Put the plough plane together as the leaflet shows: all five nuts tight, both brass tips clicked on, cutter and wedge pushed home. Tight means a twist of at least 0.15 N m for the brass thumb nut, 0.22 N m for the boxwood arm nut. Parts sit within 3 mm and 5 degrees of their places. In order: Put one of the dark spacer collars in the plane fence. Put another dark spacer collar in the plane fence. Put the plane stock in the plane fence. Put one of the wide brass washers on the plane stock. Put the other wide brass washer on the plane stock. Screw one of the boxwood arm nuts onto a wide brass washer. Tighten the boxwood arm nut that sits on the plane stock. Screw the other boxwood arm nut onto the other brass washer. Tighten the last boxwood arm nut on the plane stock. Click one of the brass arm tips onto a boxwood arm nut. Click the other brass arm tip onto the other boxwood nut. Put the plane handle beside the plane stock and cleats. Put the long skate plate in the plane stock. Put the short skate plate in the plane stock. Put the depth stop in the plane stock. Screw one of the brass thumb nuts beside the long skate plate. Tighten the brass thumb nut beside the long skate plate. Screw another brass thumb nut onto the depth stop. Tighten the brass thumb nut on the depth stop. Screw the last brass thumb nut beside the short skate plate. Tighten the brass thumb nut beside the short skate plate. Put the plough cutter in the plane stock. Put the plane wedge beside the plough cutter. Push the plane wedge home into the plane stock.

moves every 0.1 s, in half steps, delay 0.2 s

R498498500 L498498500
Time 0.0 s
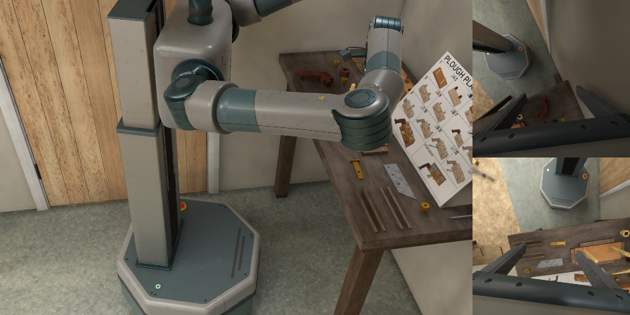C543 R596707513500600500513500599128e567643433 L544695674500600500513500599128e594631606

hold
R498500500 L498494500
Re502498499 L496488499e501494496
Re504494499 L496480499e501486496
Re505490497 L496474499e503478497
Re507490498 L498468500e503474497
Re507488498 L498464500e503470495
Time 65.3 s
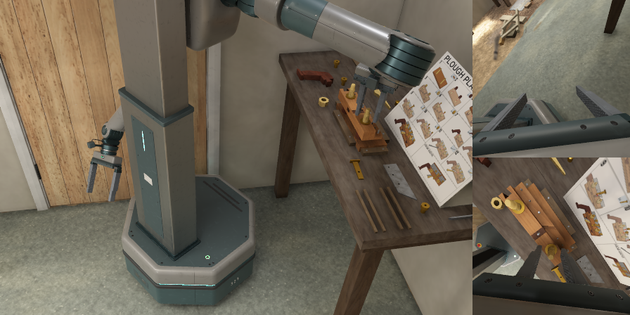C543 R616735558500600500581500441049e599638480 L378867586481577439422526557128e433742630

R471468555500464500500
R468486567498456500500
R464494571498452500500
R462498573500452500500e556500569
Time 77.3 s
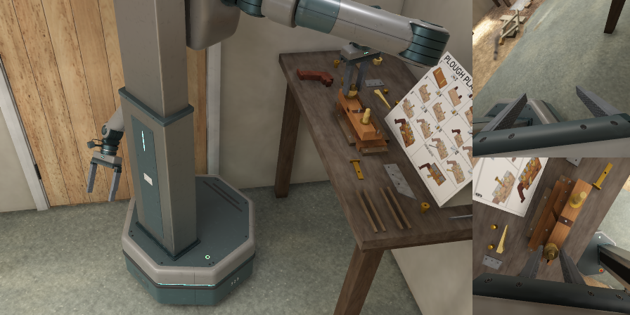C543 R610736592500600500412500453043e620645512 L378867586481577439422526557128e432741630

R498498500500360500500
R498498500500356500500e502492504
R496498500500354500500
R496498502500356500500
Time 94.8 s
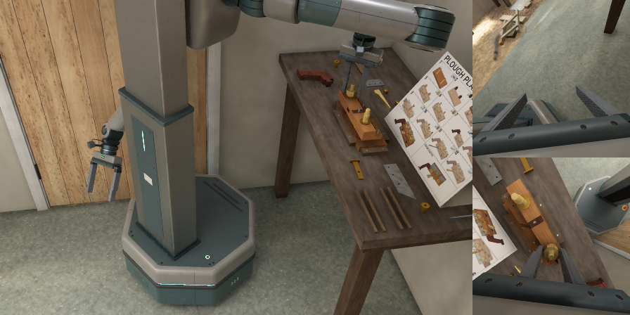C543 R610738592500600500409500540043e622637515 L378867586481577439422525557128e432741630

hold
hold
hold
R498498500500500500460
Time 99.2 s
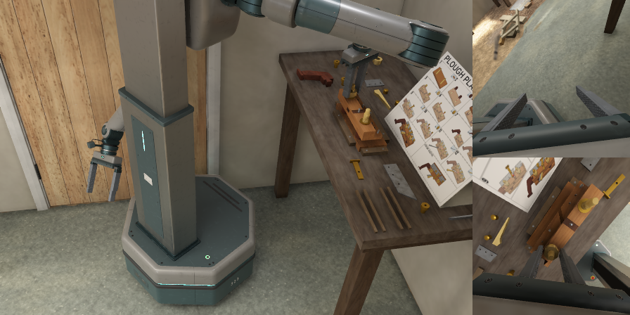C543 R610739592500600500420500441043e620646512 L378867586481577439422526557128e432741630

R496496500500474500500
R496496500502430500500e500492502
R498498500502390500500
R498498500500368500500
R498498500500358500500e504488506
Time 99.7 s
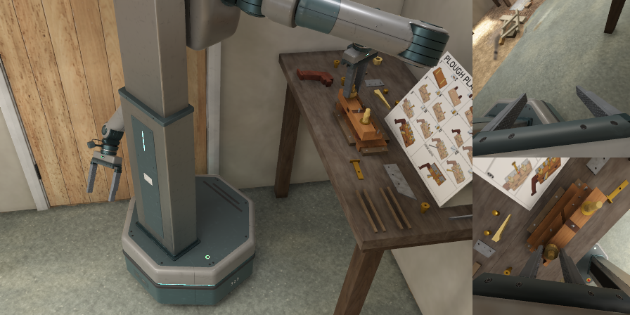C543 R610738592500600500429500430043e620645512 L378867586481577439422526557128e432741630

R496498500500356500500
R498498500500356500500
R498498500500356500500
R498498500500354500500e502494500
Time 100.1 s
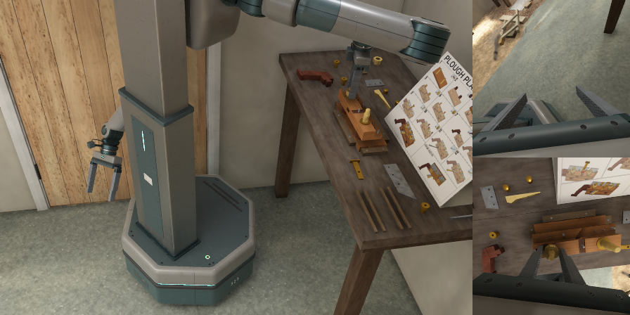C543 R610739592499600500499500400043e621644513 L378867586481577439422526557128e432741630

R498498500502354500500
R498498500502354500500e502486500
R498498500502356500500
R498496500500356500500
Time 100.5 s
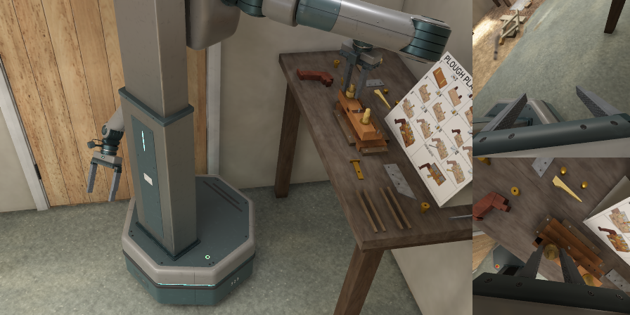C543 R610739592499600500574500432043e621643513 L378867586481577439422526557128e432741630

R498496500500356500500
R496498500500354500500e502494506
R496498500500354500500
R498498500500354500500e504486506
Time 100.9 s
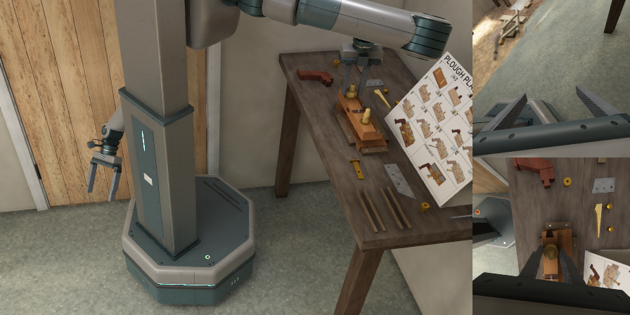C543 R610738592500600500600500509043e621641514 L378867586481577439422526557128e432741630

R498498500500356500500
R498498500500356500500
R498498500500356500500
R498498500500354500500e502492502
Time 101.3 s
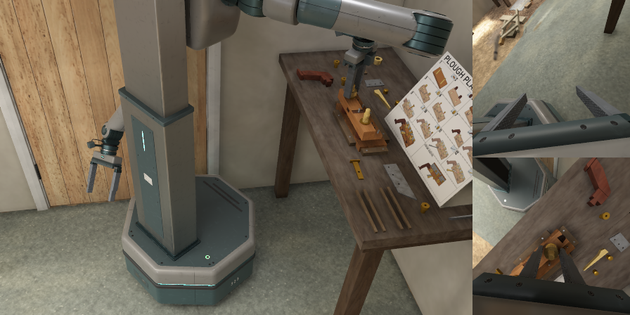C543 R610739592500600500560500580043e622640515 L378867586481577439422526557128e432741630

R496498500500354500500
R496498500500354500500e504484504
R498496500500356500500
R498498500500356500500
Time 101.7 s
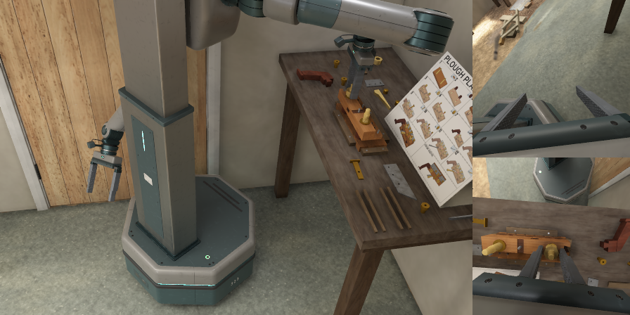C543 R610739592500600500481500598043e622639515 L378867586481577439422526557128e432741630

R498498500500356500500
R498498500500376500500e502490504
R498496500500414500500
R498496500500454500500
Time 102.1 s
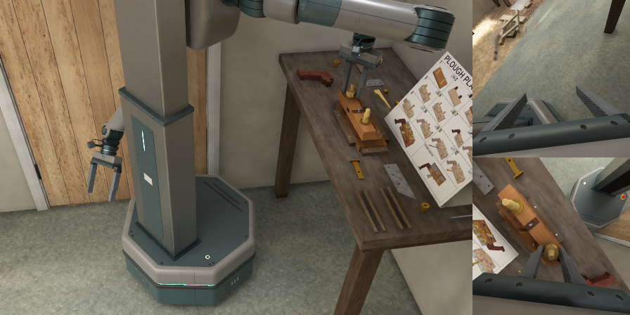C543 R610739592500600500414500552043e622637516 L378867586481577439422526557128e432742630

R496498500500480500500
hold
hold
hold
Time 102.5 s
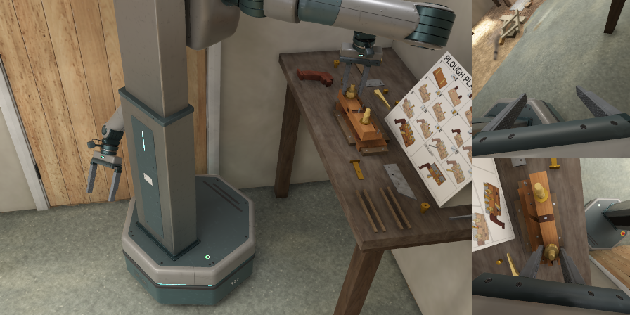C543 R610738592500600500401500515043e622636516 L378867586481577439422526557128e432741630

R498498500500500498460
R498498500500500498460
R498498500500500500467
hold
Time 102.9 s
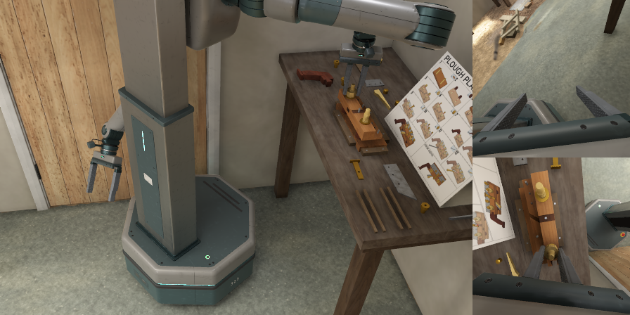C543 R610738592500600500401500515033e622636516 L378867586481577439422526557128e432741630

R498498500500508500500
R498498500500548500500
R498498500500592500500
R498498500500624500500e498510496
R498498500500638500500
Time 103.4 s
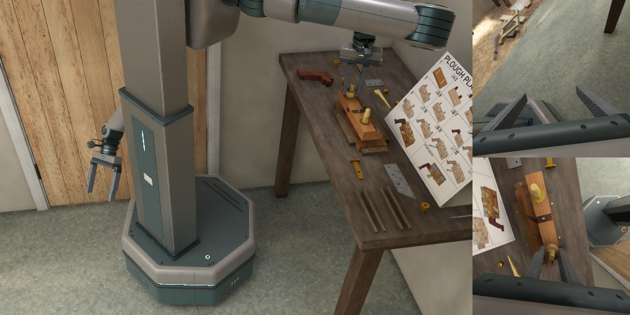C543 R610739592500600500404500528033e622636516 L378867586481577439422526557128e432741630

R498498500500644500500
R498498500500646500500e498508498
R498498500500646500500
R496498500500644500500
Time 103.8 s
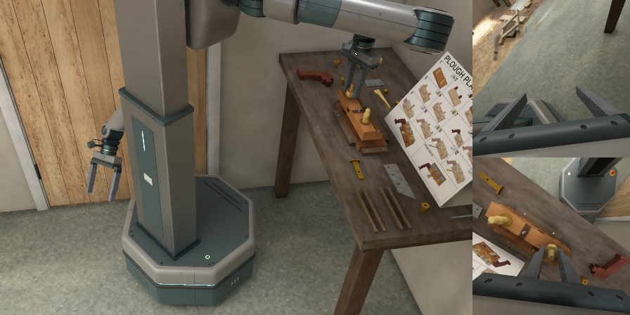C543 R610739592500600500452500588033e622638515 L378867586481577439422526557128e432741630

R496498500500644500500e500504502
R496498500500644500500
R496498500498646500500
R496498500498646500500
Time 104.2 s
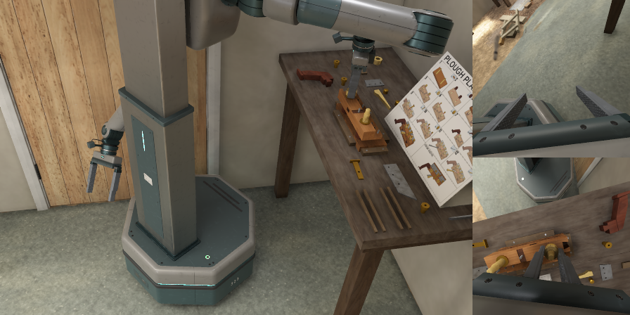C543 R610739592500600500533500594033e622640514 L378867586481577439422526557128e432741630

R496498500500646500500
R496498500500644500500e498508496
R498498500500644500500
R498498500500646500500
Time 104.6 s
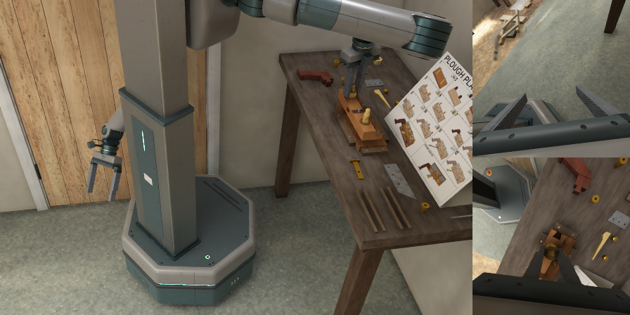C543 R610739592500600500592500539033e621641514 L378867586481577439422526557128e433742630

R498498500500646502500e498506498
R498498500500646502500
R496498500500644502500
R496498500500644500500e498508496
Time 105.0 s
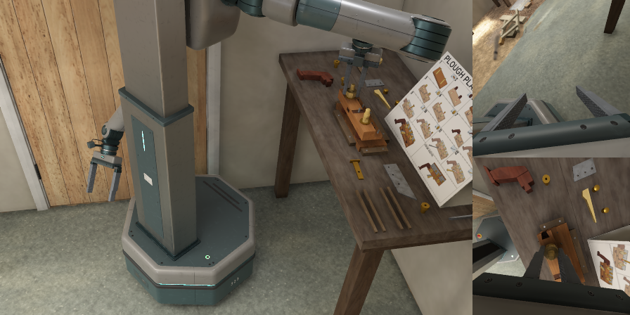C543 R610739592500600500590500457033e621643513 L378867586481577439422525557128e432741630

R496498500500640500500
R496498500500634500500
R498498500500614500500e500500496
R498498500500594500500
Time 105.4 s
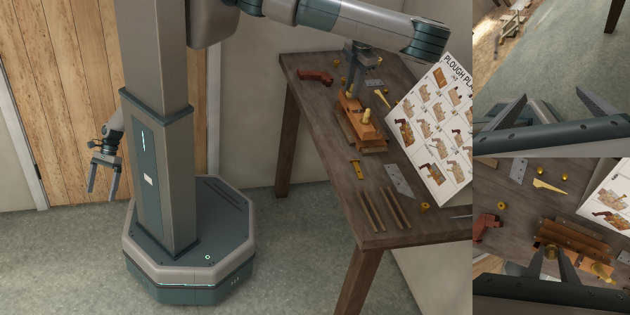C543 R610739592500600500531500405033e621644513 L378867586481577439422526557128e432741630

R498498500500574500500
R498498500500558500500
R496498500500540500500
hold
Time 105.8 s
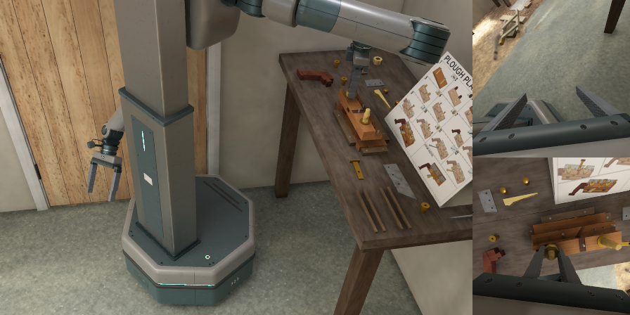C543 R610739592500600500480500402033e621644513 L378867586481577439422526557128e432742630

hold
hold
hold
R498498498500506500510
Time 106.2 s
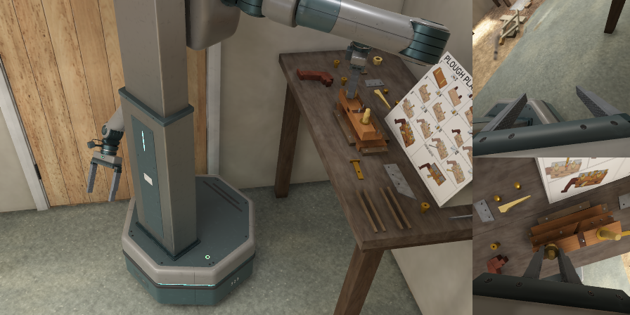C543 R610739592500600500469500405034e621645513 L378867586481577439422526557128e432742630

hold
hold
hold
R498496502
R496486502
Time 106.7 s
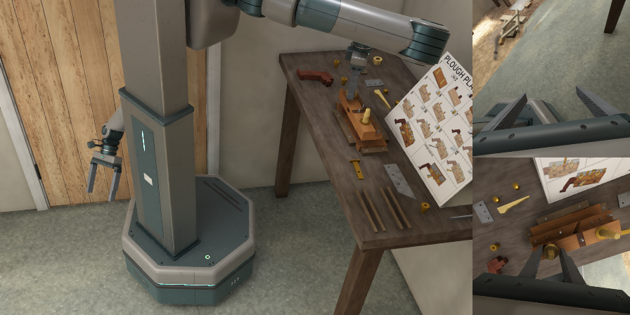C543 R610739592500600500467500406044e620645513 L378867586481577439422526557128e432742630

R496470500
R498446500
R498422500
R498406500
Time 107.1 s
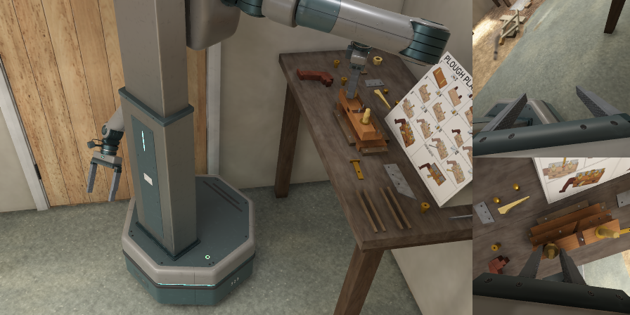C543 R610737592500600500466500406044e620644512 L378867586481577439422526557128e432742630

R498402500
R496418500
R496440500
R496464500
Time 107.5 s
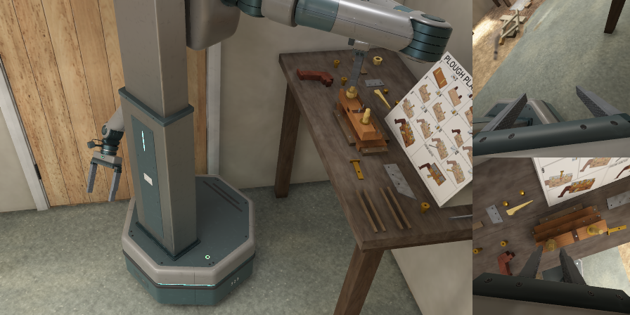C543 R610724592500600500466500406044e619640510 L378867586481577439422526557128e432742630

hold
hold
hold
hold
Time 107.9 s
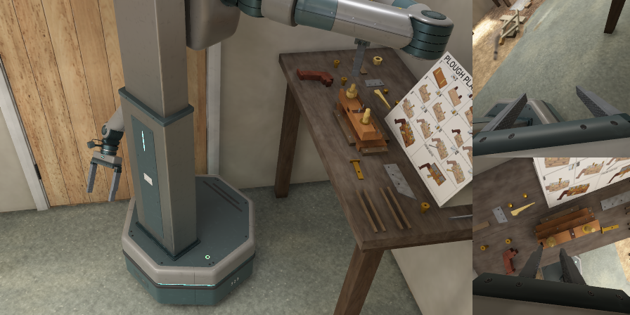C543 R610716592500600500467500406044e619638509 L378867586481577439422526557128e432742630

B504500500
B516502500
B529504500
B535505500
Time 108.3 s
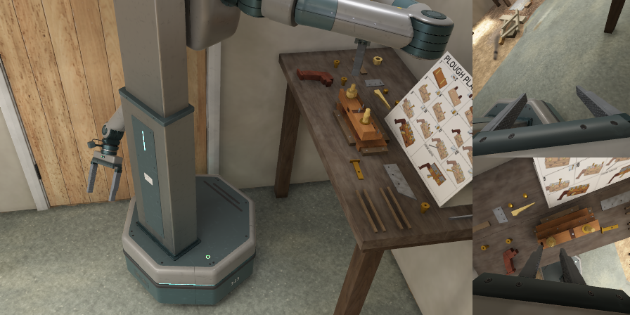C543 R610716592500600500466500406044e619638509 L379867586481577439422526557128e433742630

B530504501
B516502501
hold
hold
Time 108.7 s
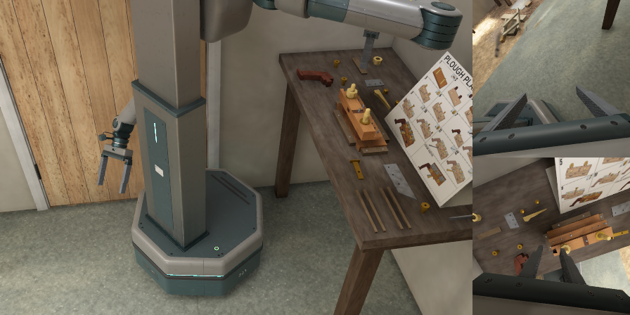C543 R620717605499600499467499406044e628638520 L387867598481577439421526556128e441742640

hold
hold
hold
hold
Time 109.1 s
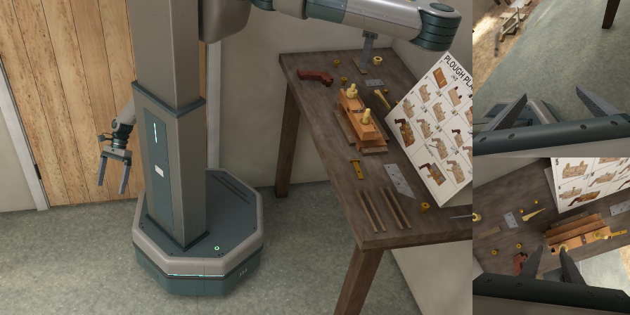C543 R618715602500600500467500406044e628638519 L386867596482577439422526557128e441742640

hold
hold
hold
hold
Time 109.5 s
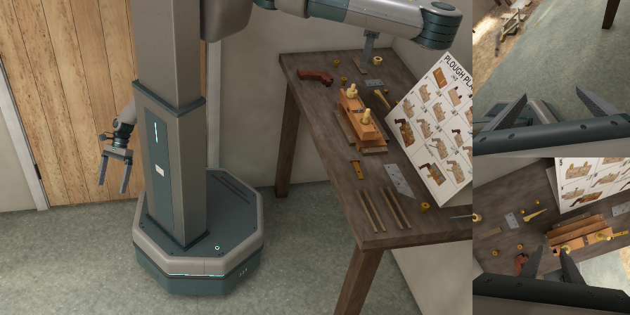C543 R619716604500600500467500406044e628638520 L387867597481577439421526556128e441742641

hold
R502502508500494500505
R504504518500486500500
R515512536500472500500
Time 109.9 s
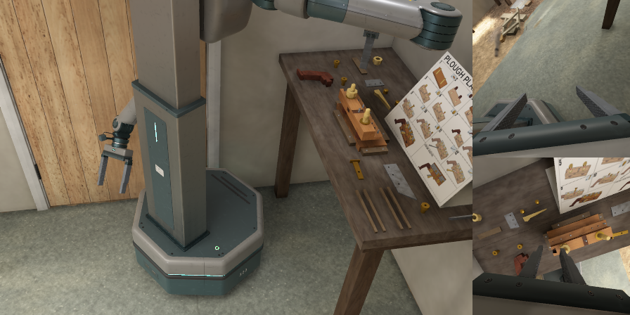C543 R619716604500600500467500406044e628638520 L387867597481577439421526556128e441742641

R523520555500458500500
R536530577500442500500
R542536595500430498500
R549540607500422498500e533512607
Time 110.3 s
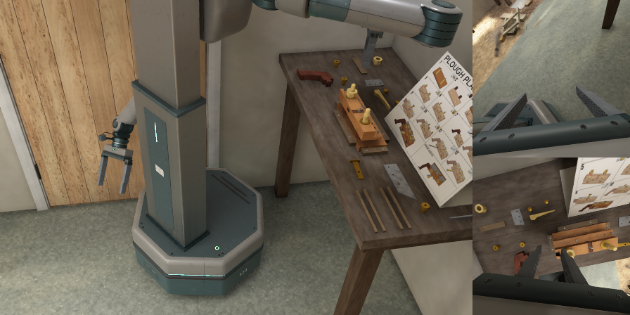C543 R622719610499600500483500401049e630639525 L387867597481577439421526556128e441742641

R549542611502418498500
R551542613502416500500
R551542613502414498500
R553542613502414498500
